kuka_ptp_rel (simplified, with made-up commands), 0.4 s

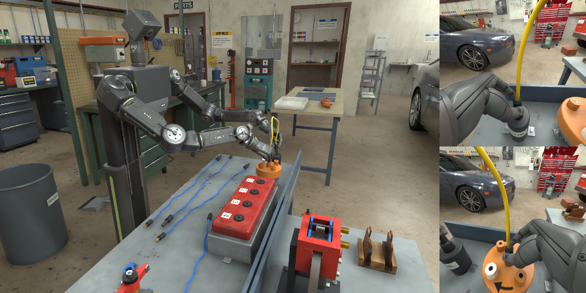R joints 52 0 -62 60 21 -43 81, 638 131 151, 9 61 -79, 99 -14 1, 9, tips 14 24 104, 13 53 105, 5 38 53, -9 36 47, -18 35 43. L joints 26 37 -19 80 46 -46 44, 637 300 149, 26 -54 -80, -91 -41 -2, 9, tips 15 -23 104, 15 -52 106, 5 -38 53, -8 -36 47, -18 -35 43. Torso joints 825. Base. Camera 894 -1053 647, -37 86 -35, 92 39 -2

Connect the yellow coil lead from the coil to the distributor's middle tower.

R: PTP_REL {A1 0.45, A2 0.60, A3 0.45, A4 1.91, A5 0.45, A6 -1.41, A7 0.14}
R: GRIP(12.4)
R: SET_thumb({thumb_x -0.7, thumb_y -2.1, thumb_z 0.1})
R: SET_index({index_x -0.7, index_y 3.0, index_z 0.0})
R: SET_middle({middle_x 0.1, middle_y 0.0, middle_z 3.8})
R: SET_ring({ring_x -0.3, ring_y -1.3, ring_z 3.6})
R: SET_little({little_x -0.3, little_y -2.0, little_z 3.0})
L: PTP_REL {A1 0.17, A2 0.29, A3 0.89, A4 1.52, A5 0.84, A6 -1.49, A7 1.53}
L: GRIP(13.8)
L: SET_thumb({thumb_x -2.2, thumb_y 1.9, thumb_z 0.1})
L: SET_index({index_x -1.4, index_y -5.4, index_z -0.5})
L: SET_middle({middle_x 0.0, middle_y 1.7, middle_z 7.1})
L: SET_ring({ring_x 0.1, ring_y 1.8, ring_z 4.9})
L: SET_little({little_x 0.2, little_y 2.0, little_z 3.5})
